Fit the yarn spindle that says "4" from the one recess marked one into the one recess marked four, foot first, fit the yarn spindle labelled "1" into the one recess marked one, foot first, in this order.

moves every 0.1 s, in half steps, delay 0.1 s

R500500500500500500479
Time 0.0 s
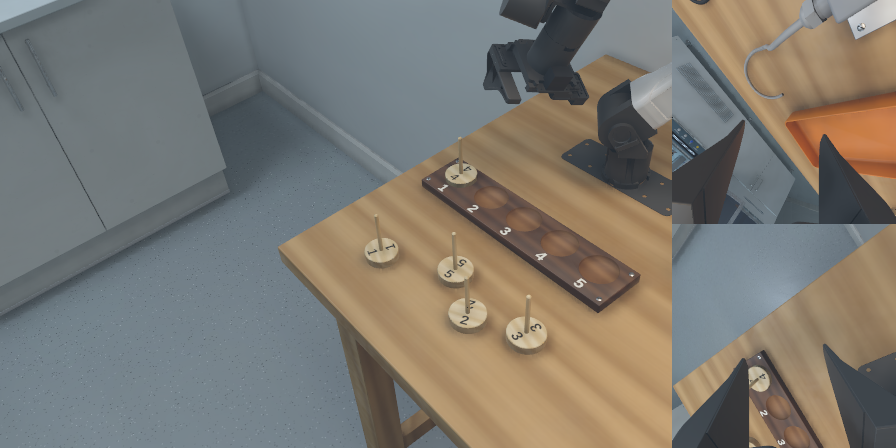C543 R545654477466591525593529522075 L613653287455585473587536467075

R502496493489516505500
R503490480473542515500
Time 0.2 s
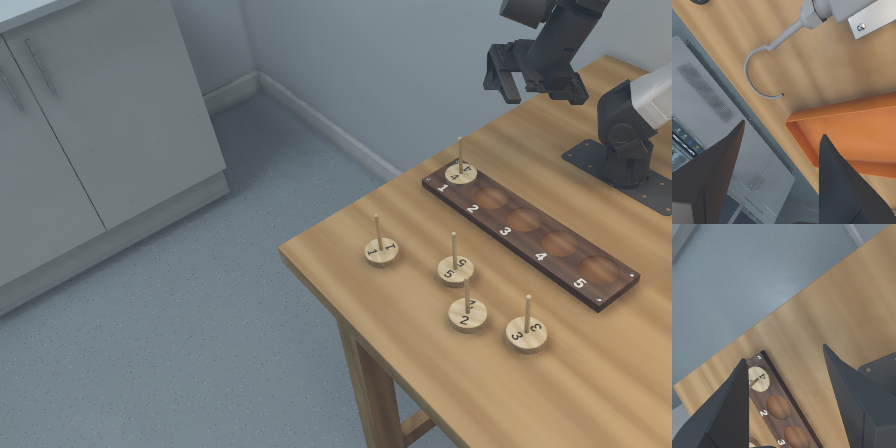C543 R545654477466591525593529521054 L613653287455585473587536467075

R491478467457570527500
R472470455444588539500
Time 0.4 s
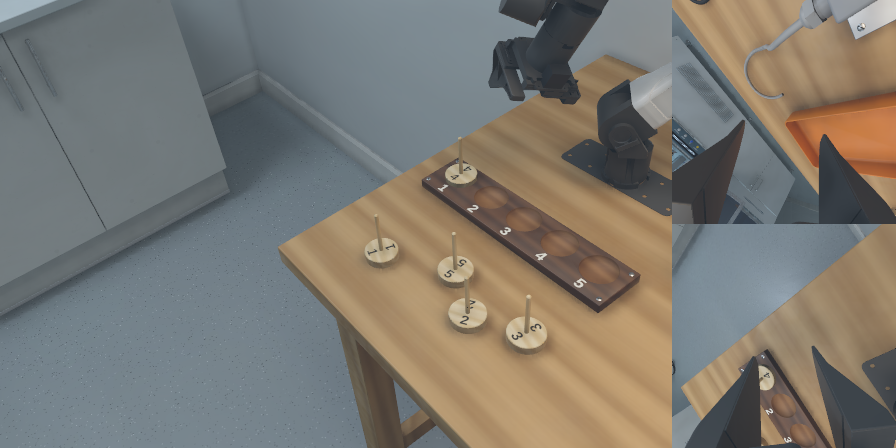C543 R544652476464590522593535511054 L613653287455585473587536467075

R455470446436598546500
R444476440433600549500
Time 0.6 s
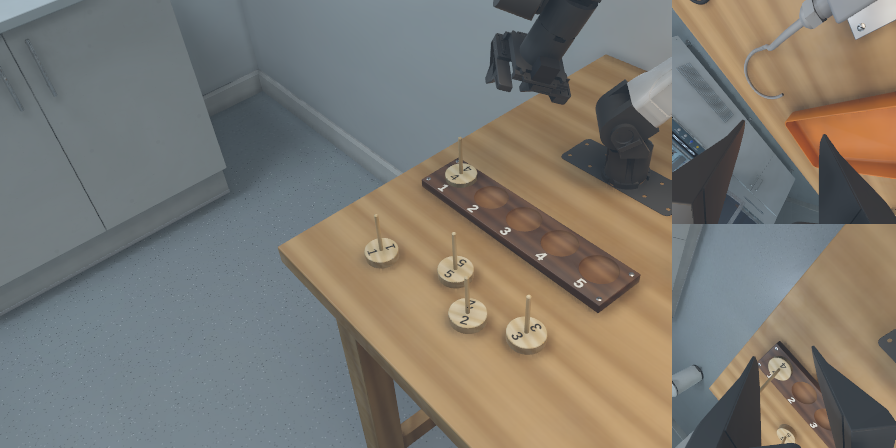C543 R541649472460590518590542489054 L613653287455585473587536467075

R434482438432600550500
R433490440433600552500
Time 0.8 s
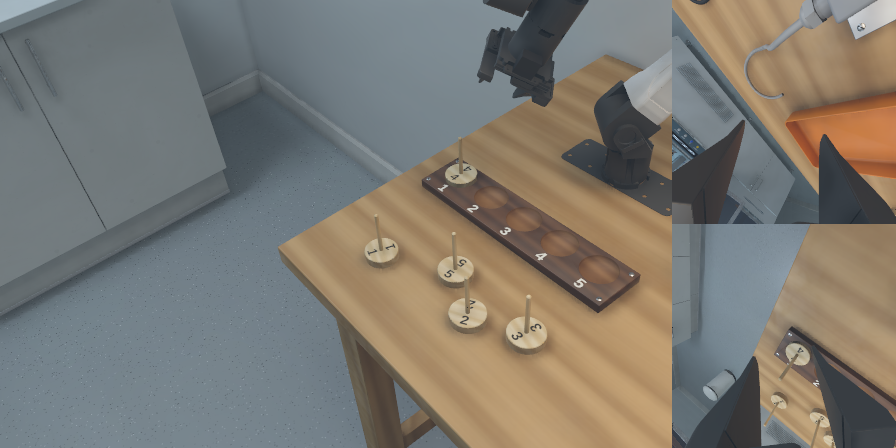C543 R537648468455588515580548464054 L613653287455585473587536467075

R434494441433600552500
R435500443435600550500
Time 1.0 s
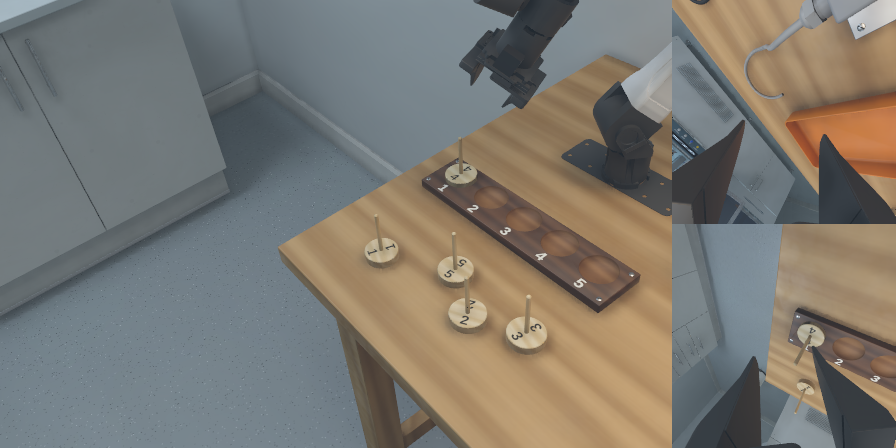C543 R533648464449585512566548442054 L613653287455585473587536467075

R438504443435602550500
R442508444435602550500
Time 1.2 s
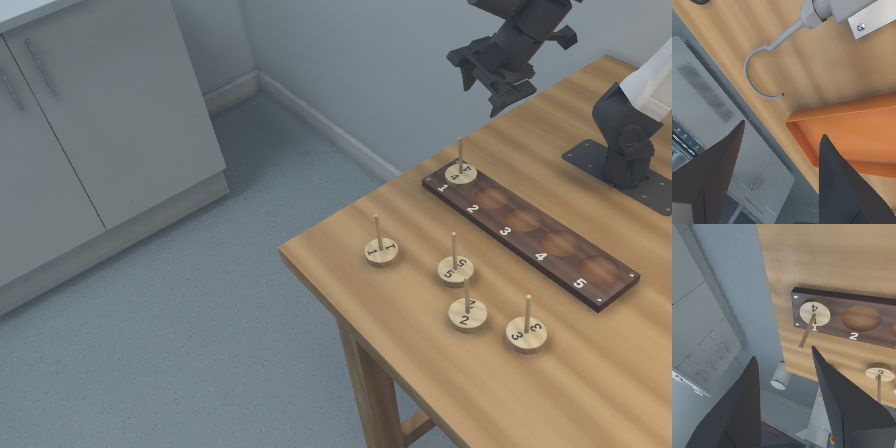C543 R529649459443581512547544424054 L613653287455585473587536467075

R458514443436602549500
R478520447436600546500
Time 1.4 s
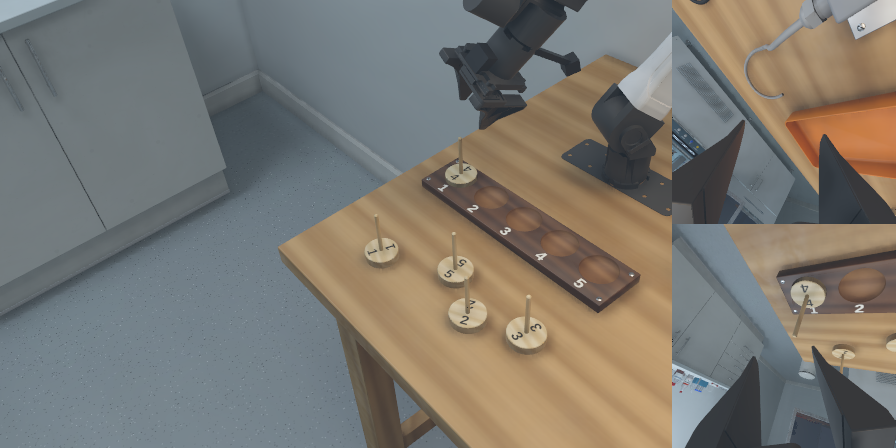C543 R527650455438577513526536411054 L613653287455585473587536467075

R507526458439596543500
R538528473442592538500
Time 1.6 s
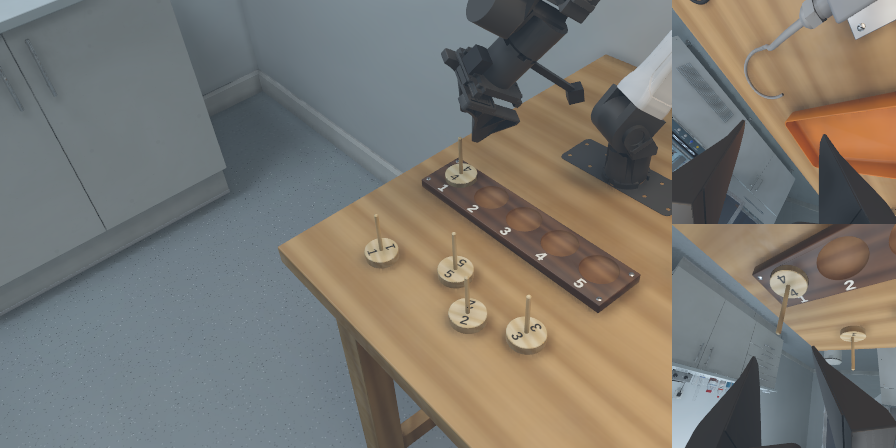C543 R527653451434574516505525403054 L613653287455585473587536467075

R546526490451578532500
R537522501462558527500
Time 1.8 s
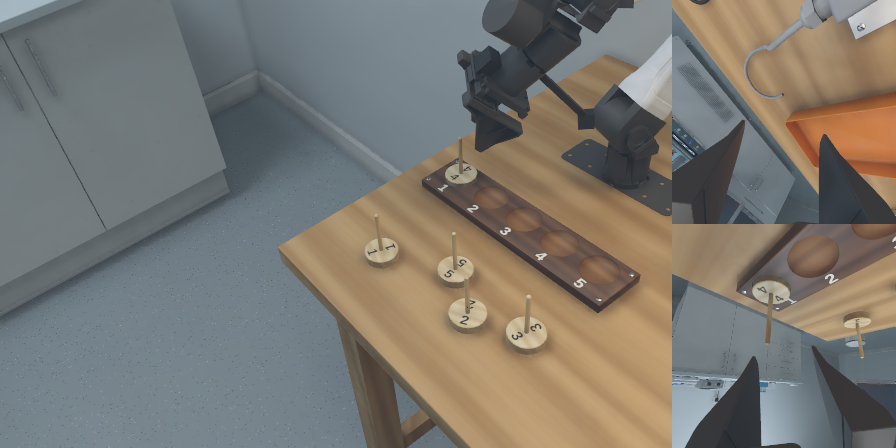C543 R530654449431570519485512402054 L613653287455585473587536467075

R524520508475540518500
hold
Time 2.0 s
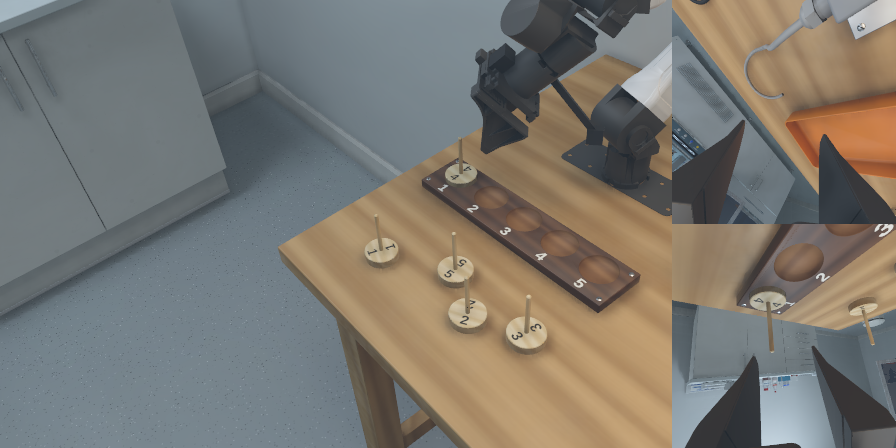C543 R532656449429568521474503404054 L613653287455585473587536467075

hold
hold
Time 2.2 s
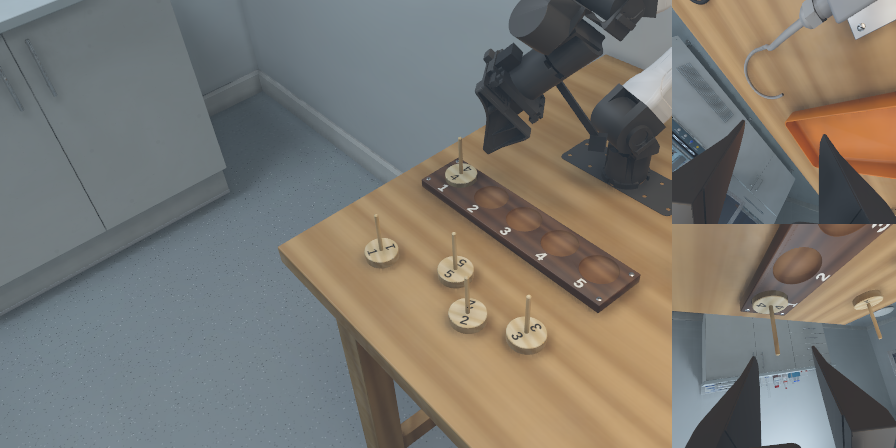C543 R533657450429567522470500405054 L613653287455585473587536467075

R496502504500504503500
R474506502501496507500
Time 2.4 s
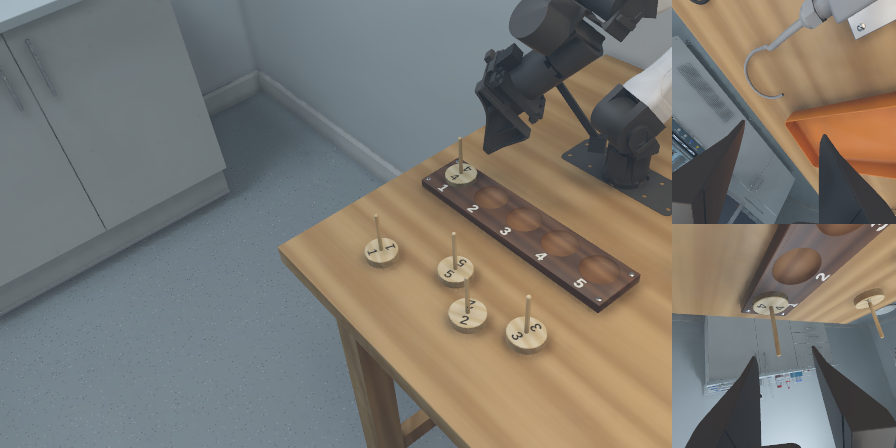C543 R533657450429567523469500405054 L613653287455585473587536467075

R448514503500488511494
R432522506500486514500
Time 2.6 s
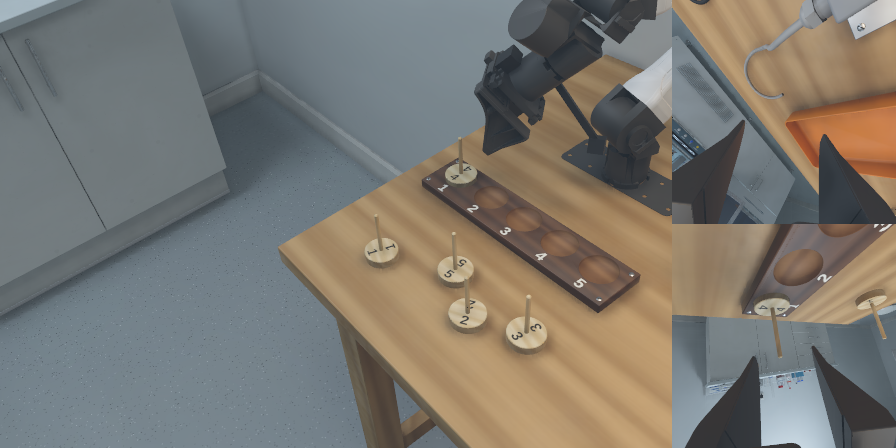C543 R532659451430567524469501405048 L613653287455585473587536467075

R426530512500484514500
R429534517501486513500
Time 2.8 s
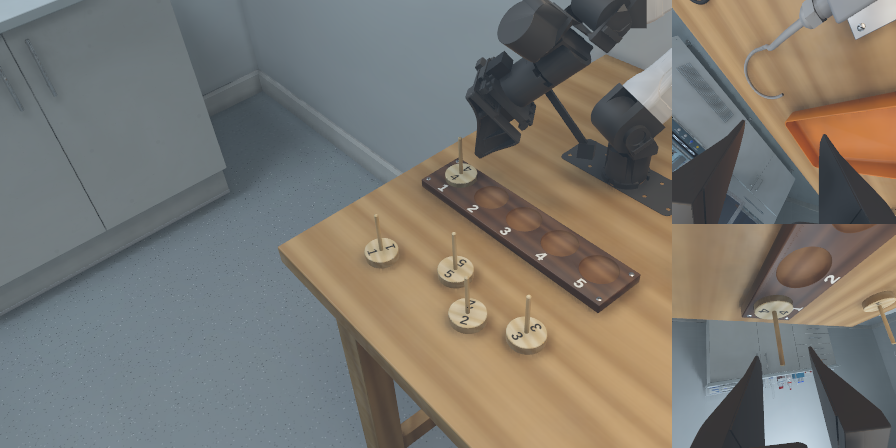C543 R528662452429567523470501405048 L613653287455585473587536467075

R437538521501490510479
R451536518503494506500
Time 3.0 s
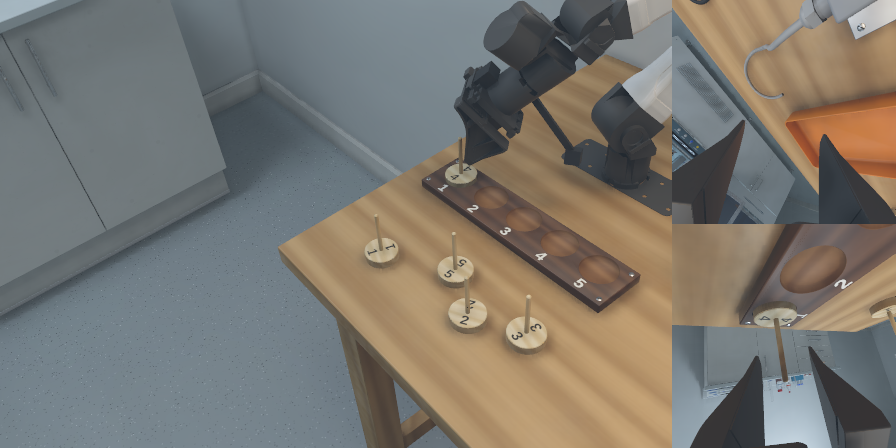C543 R525666455429567522471501404027 L613653287455585473587536467075

R466528513501496501500
R477516508
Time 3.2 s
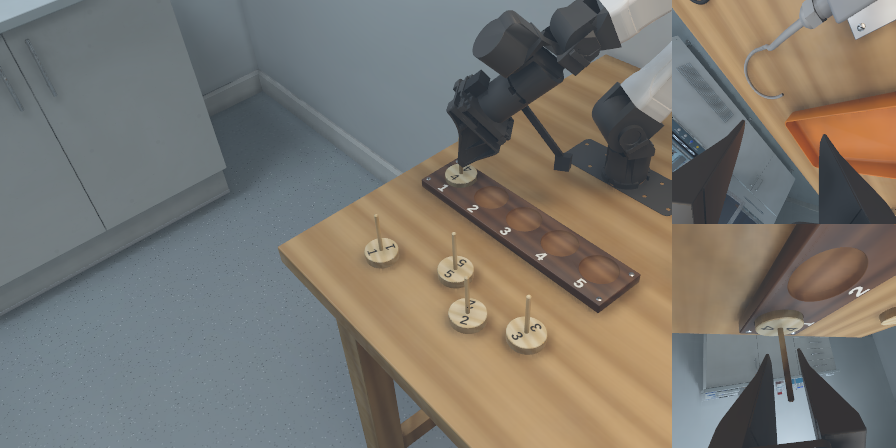C543 R523670456430568523471502404027 L613653287455585473587536467075

hold
hold
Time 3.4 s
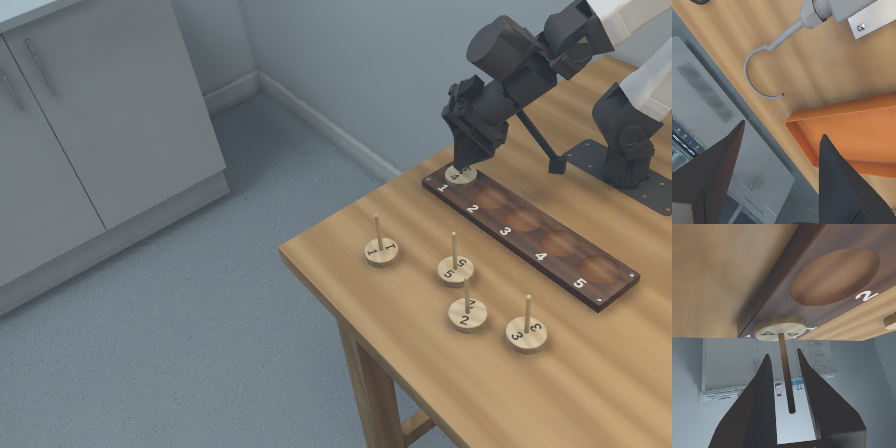C543 R522671457430568523471502404027 L613653287455585473587536467075

R492498497500498503473
hold
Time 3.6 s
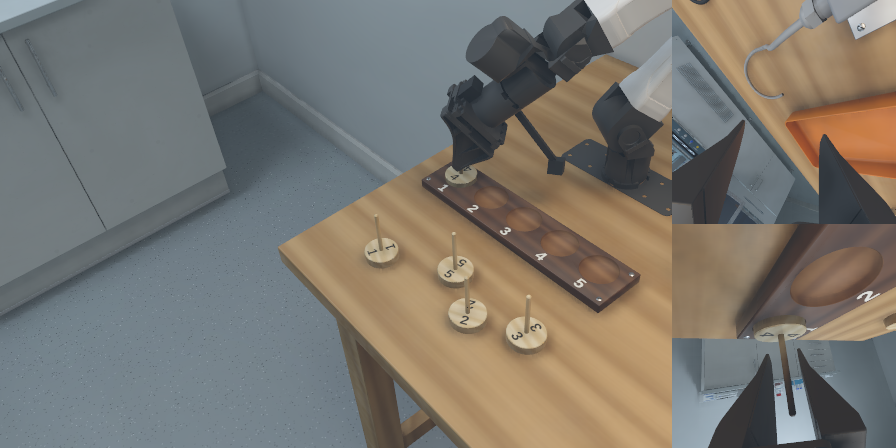C543 R522671457429567522471502404020 L613653287455585473587536467075

hold
hold
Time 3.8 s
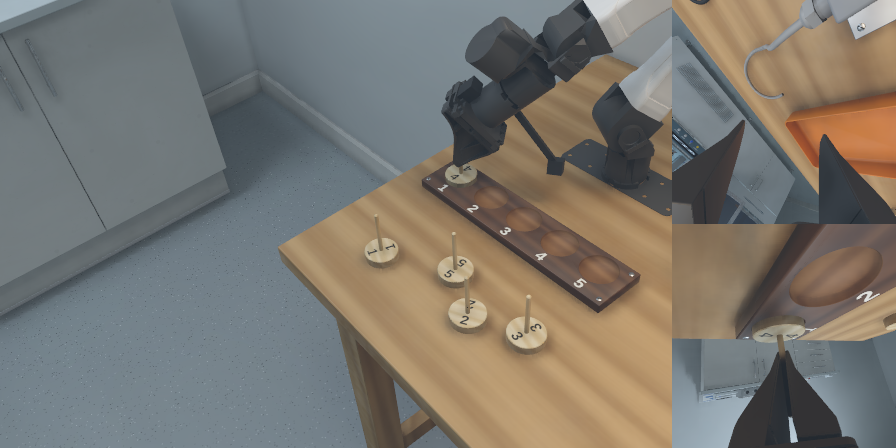C543 R521671456429567522472502404005 L613653287455585473587536467075

hold
hold
R511490500500498494500
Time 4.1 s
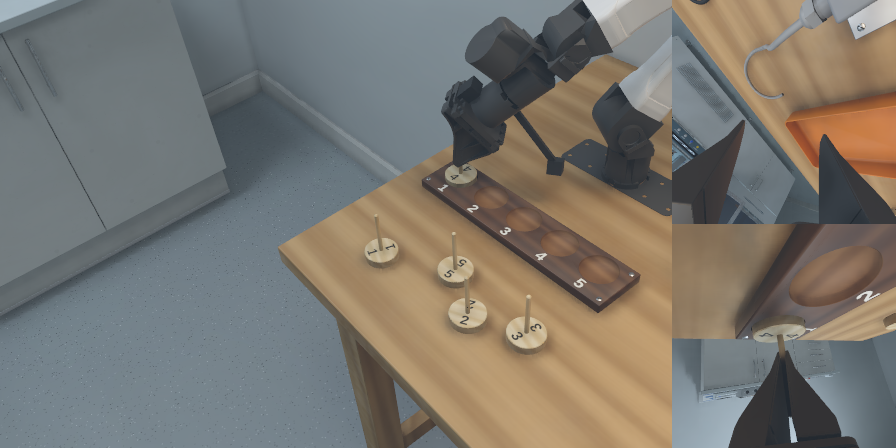C543 R521671456429567522472502404005 L613653287455585473587536467075

R526482495500496486500
R542478474501486483500
